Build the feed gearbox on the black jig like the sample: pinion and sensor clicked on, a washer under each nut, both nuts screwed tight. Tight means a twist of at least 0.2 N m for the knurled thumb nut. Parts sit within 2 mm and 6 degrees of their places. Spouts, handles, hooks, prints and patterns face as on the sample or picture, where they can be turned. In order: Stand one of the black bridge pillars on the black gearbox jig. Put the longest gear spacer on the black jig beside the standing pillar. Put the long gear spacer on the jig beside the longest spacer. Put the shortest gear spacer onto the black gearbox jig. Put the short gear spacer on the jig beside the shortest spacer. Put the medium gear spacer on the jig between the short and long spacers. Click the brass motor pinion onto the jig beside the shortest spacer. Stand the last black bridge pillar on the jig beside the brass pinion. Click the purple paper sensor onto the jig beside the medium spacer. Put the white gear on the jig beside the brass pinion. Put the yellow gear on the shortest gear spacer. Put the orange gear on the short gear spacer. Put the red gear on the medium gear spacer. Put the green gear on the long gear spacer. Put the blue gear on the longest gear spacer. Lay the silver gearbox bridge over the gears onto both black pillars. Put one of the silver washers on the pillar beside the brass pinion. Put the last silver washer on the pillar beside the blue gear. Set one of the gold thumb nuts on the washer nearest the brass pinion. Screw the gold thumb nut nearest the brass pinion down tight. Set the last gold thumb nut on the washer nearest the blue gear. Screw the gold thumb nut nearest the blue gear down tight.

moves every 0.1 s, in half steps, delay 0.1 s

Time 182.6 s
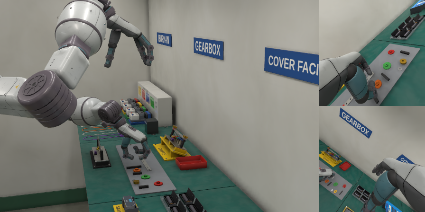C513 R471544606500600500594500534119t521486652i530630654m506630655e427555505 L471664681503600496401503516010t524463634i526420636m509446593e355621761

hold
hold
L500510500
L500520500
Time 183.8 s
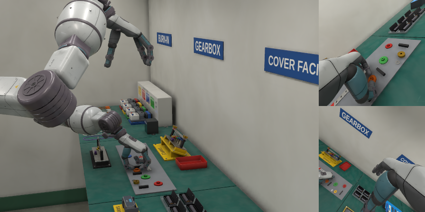C513 R471544606500600500594500534119t521486652i530630654m506630655e427555505 L471676681503600496401504515010t524463633i526420636m509446593e353626758

hold
Lt500499500i500502500
Lt500496500i500506500
hold
Lt500496500i501506500
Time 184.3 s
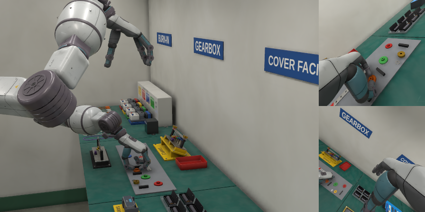C513 R471544606500600500594500534119t521486652i530630654m506630655e427555505 L471676681503600496401504515006t524461633i526424636m509446593e353626758

Li501506500
Lt500497500i501506500
Lt500501499i500501499
Lt500498498i500502498m500500499
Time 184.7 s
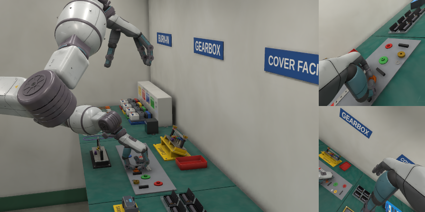C513 R471544606500600500594500534119t521486652i530630654m506630655e427555505 L471676681503600496401504515000t524459634i527430636m509446593e353626758

Lt501495497i501505496m500501496
Lt501492496i501507496
Lt501493497m500500496
L500492500t501492498i501508497m500500496
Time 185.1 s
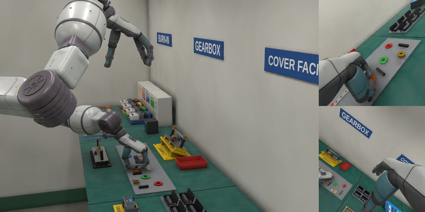C513 R471544606500600500594500534119t521486652i530630654m506630655e427555505 L471676681503600496401504515000t524458632i527430635m509446589e353626758

L498482501t501494498i501507497m500500496e503486507
L491470510500502500500t501496499i501504498m500500496
L480464521500504500500t500497499m500500496
L465464537500506500500m500500496
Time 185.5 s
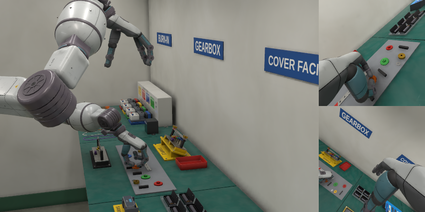C513 R471544606500600500594500534119t521486652i530630654m506630655e426555505 L470671682503600496401504516000t525458633i527430635m509446584e353624760

L451464551500508500500i500503499m500499497
L440466566500508500500m500499498
L432466573499510503500t501496498i501504498m500498498e427454567
L427470577499512503500t501495498i501505498e419446568
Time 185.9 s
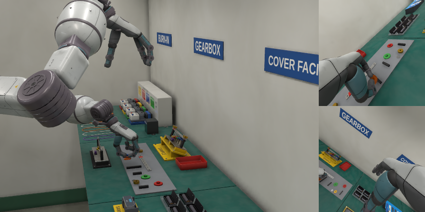C513 R471544606500600500594500534119t521486652i530630654m506630655e426555504 L458664694504600496402505522000t524458633i527431635m509445580e342618770

L425474578501512502500t501494497i501506497e412446562
L425476578500512500500t501493497e409444554
L425478578499512503500t501492496i501507496
L424482581499512503500
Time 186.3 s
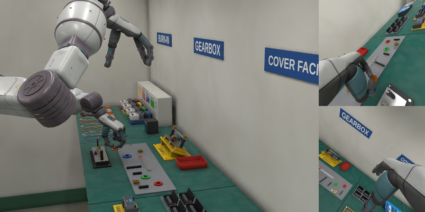C513 R471544606500600500594500534119t521486652i530630654m506630655e426555505 L442658711504600496405505530000t524458633i527431635m509444579e323607783

L426484580499512503500t501491496i502508496
L433488571499510503500
L444492560499508503500
L459496544
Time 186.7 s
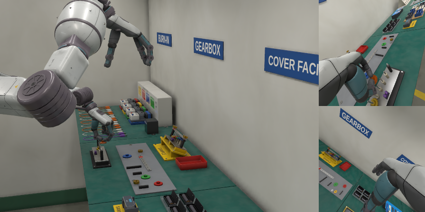C513 R471544606500600500594500534119t521486652i530630654m506630655e426555505 L427654726503600496407504537000t524458633i528431636m509444579e304594791

L475498529498502501500
L489502515t500494498i500506497m500500499
L498504505t500496498i500504498
Lm500501500
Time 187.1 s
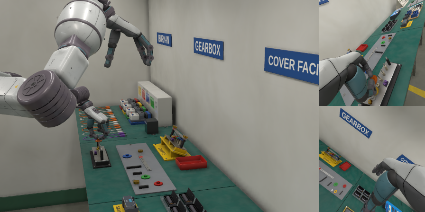C513 R471544606500600500594500534119t521486652i530630654m506630655e426555505 L422654732502600495408504539000t524458633i527431636m509444578e295589793

Lt501496498
L500500500m500500501
hold
hold
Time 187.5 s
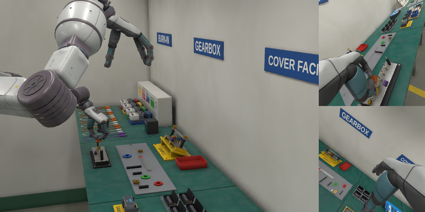C513 R471544606500600500594500534119t521486652i530630654m506630655e427555505 L422655731502600495408504539000t524458633i527431636m509444579e296589793

L501502504
L502504506502500499500
L501504504
L501504502
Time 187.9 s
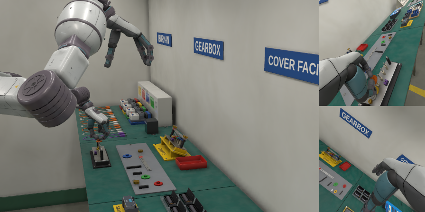C513 R471544606500600500594500534119t521486652i530630654m506630655e427555505 L423655732502600496408504539000t524458633i527431636m509444579e295589793

L500504500
L500504500
L500504500
L500506500
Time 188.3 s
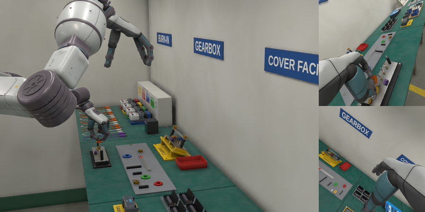C513 R471544606500600500594500534119t521486652i530630654m506630655e427555505 L423656732502600496408504539000t524458633i527431636m509444579e296590793

L500506500
L500508500
L500508500
L498510501
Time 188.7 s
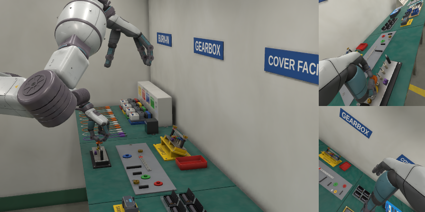C513 R471544606500600500594500534119t521486652i530630654m506630655e427555505 L423657732502600496408504539000t524458633i527431636m509444579e296590792

L498510501
L500512500i501505498
L500512500t501495498i501506497
L500510500t501496499i501505498
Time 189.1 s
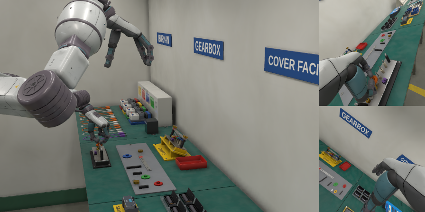C513 R471544606500600500594500534119t521486652i530630654m506630655e427555505 L423660732502600496408504539000t525457633i528431636m509444579e296591792

L500510500
L500510500e503496501
L498512501t500496498
L498510501
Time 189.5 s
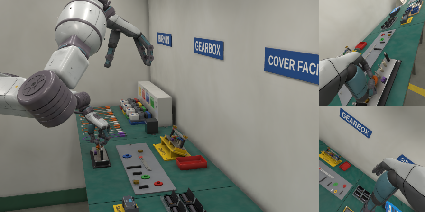C513 R471544606500600500594500534119t521486652i530630654m506630655e427555505 L423662732502600496408504539000t525457633i528431636m509444579e296591792

L500512500
L500512500i500505497
L500510500
L500510500
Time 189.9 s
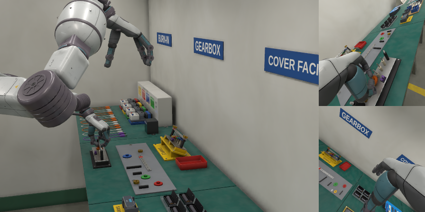C513 R471544606500600500594500534119t521486652i530630654m506630655e427555505 L423664732502600496408504539000t525457633i527431636m509444579e296592792

L500508500
L498506501
L498506501t501495498
Lt501494498i501506497
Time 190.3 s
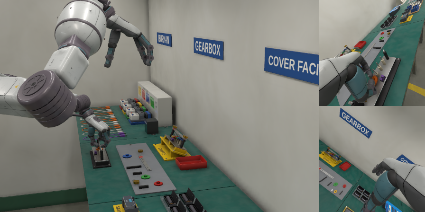C513 R471544606500600500594500534119t521486652i530630654m506630655e427555505 L423665732503600496408504539000t524457633i527431636m509444579e296592792

L500500500t501493497i501507496
Lm500500499
hold
hold
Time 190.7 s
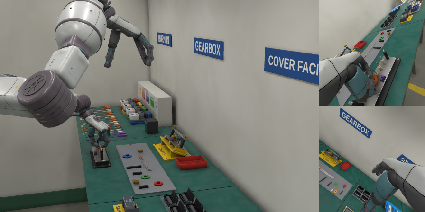C513 R471544606500600500594500534119t521486652i530630654m506630655e427555505 L423665732502600496408504539000t524457633i527431636m509444579e296593792

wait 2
L498500501t501496498i501504498
L498498501t500499500i500501500
Lt500501500i500499500
L500496500
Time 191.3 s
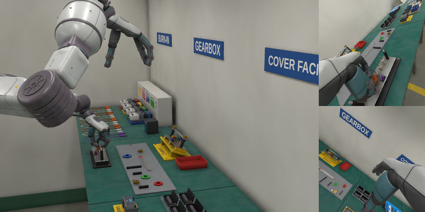C513 R471544606500600500594500534119t521486652i530630654m506630655e427555505 L423665732502600496408504539000t525457633i527431636m509444578e296592792

L500488500t500502500i500499500
L500478500t500502500i500497500m500500502
L500464500t500505500i499493500m500501507
L501452497t500506500i499491500
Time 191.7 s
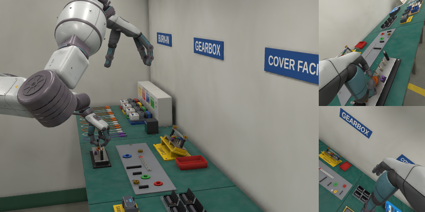C513 R471544606500600500594500534119t521486652i530630654m506630655e427555505 L422663732502600496408504539002t524459633i527429636m509444579e296592792

L510456488t500504500m500500507
L522470472t500501500m500500507
L538484453m500500506
L553494437500498500500m500500504
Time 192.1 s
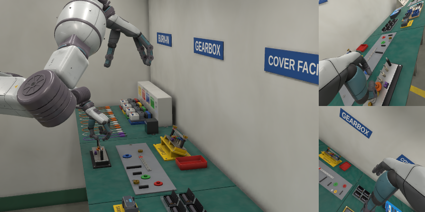C513 R471544606500600500594500534119t521486652i530630654m506630655e427555505 L425654729503600496408504539011t524464633i526420636m509445588e299591792

L561502425m500500502
L565506419500498500500i500500499e594546470
L567508417500498500500e596542465
L567510417500498500500
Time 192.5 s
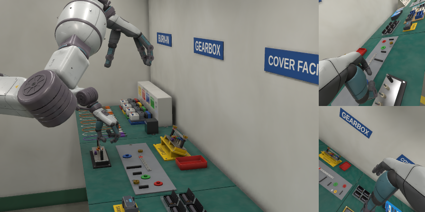C513 R471544606500600500594500534119t521486652i530630654m506630655e427555505 L437654714502600495407504538010t524463633i526420636m509445592e316600787

L567510417
L565512417500498500500
L565512417499496498500
L565512417
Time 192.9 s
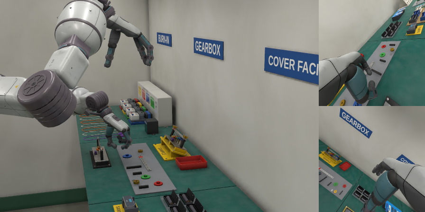C513 R471544606500600500594500534119t521486652i530630654m506630655e427555505 L452656696501600495407503537010t524463633i526420635m509445592e336610777

L565512417501498497500e582526441
L567512417e581520439
L567514417500498500500e577520434
L565512417e573520429
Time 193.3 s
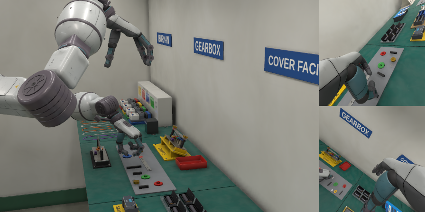C513 R471544606500600500594500534119t521486652i530630654m506630655e427555505 L466659679502600495406503535010t524463633i526420635m509445592e354616764

L565512417501498497500e571516428
L565512417501498497500e568512425
L564510420499498498500e565508424
L562508423499498498500e559504426
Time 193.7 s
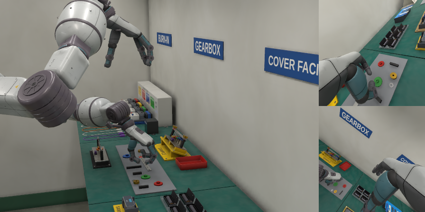C513 R471544606500600500594500534119t521486652i530630654m506630655e427555505 L480662661501600495406503534010t524463633i526420635m509445592e371619748

L553510432
L545506444
L532502462499498498500
L519500476
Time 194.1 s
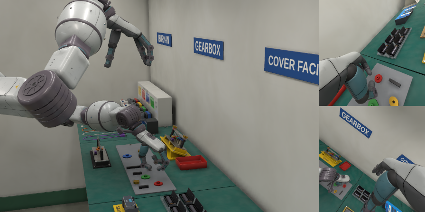C513 R471544606500600500594500534119t521486652i530630654m506630655e427555505 L493664646501600495406503533010t524463633i526420635m509445592e382619733

L509500490
L501500497
hold
hold
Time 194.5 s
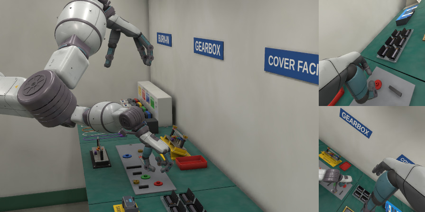C513 R471544606500600500594500534119t521486652i530630654m506630655e427555505 L495664643502600495405503532010t524463633i526420635m509445592e385620730

L500500500e501492504
Le509472514
L502498499e517452523
Le520444524
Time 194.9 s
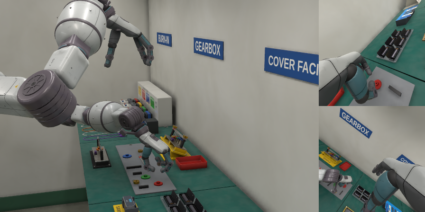C513 R471544606500600500594500534119t521486652i530630654m506630655e426555505 L495664643502600495405503532010t524463633i526420635m509445592e385617731

L500500500500500500500e519440523
Le519438521
Le519440516
Le520438514
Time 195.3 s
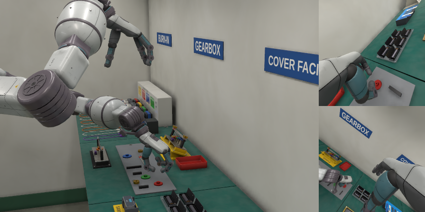C513 R471544606500600500594500534119t521486652i530630654m506630655e426555505 L495664643502600495405504532010t524463633i526420635m509445592e389604736

Le521436509
Le516448507
hold
hold
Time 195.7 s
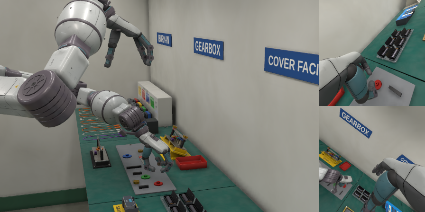C513 R471544606500600500594500534119t521486652i530630654m506630655e427555505 L495664643502600495405504532010t524463633i526420635m509445592e393592738

hold
hold
L500502500
L500510500
L502518499
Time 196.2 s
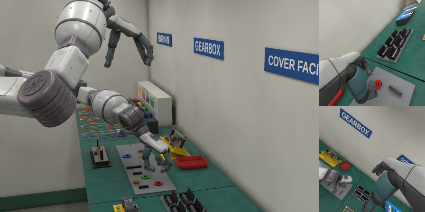C513 R471544606500600500594500534119t521486652i530630654m506630655e427555505 L495664643502600495405503532010t524463633i526420635m509445592e393592738

L502532499
L502540499e497516493
L500542500501500497500e498516494
L500534500
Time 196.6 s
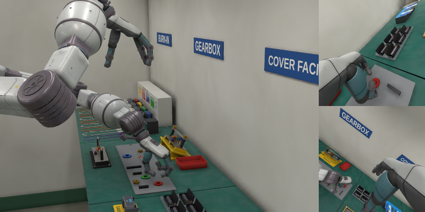C513 R471544606500600500594500534119t521486652i530630654m506630655e427555505 L495670643502600495405503532010t524463633i526420635m509445592e393595737

L497528499
L500514500
L501506502
L500504500
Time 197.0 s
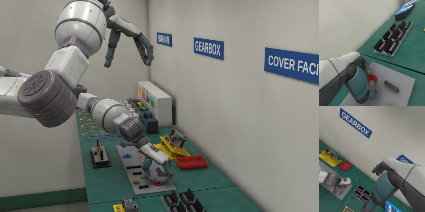C513 R471544606500600500594500534119t521486652i530630654m506630655e427555505 L495676643503600496405504532010t524463633i526420635m509445592e393598736

hold
L500500500
Lt500499500i500501500
Lt500495500i500504501
hold
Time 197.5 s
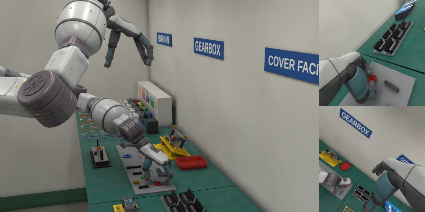C513 R471544606500600500594500534119t521486652i530630654m506630655e427555505 L495676643503600496405504532010t524463633i526421635m509445592e393598736

Li501505500
Lt500498500i501506500
Lt500498500i501506500
Lt500497500i501505500
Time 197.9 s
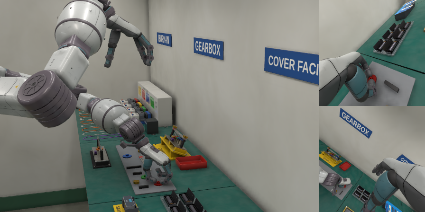C513 R471544606500600500594500534119t521486652i530630654m506630655e427555505 L495676643503600496405504532002t524458633i527426636m509445592e393598736

Lt500500499i500501499
Lt500497498i500503498m500500498
Lt501494496i501506496m500501496
L500500500t501493496i501507496
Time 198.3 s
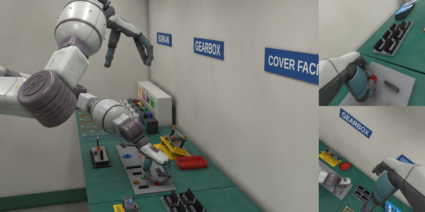C513 R471544606500600500594500534119t521486652i530630654m506630655e427555505 L495676643503600496405504532000t524458633i527429635m509445592e393598736

L500492500t501492497i502508496m500500496
L499482503t500493498i501507497m500500496
L490472512t501496499i501505498m500500496
L478466526t500497499i500504498m500500496
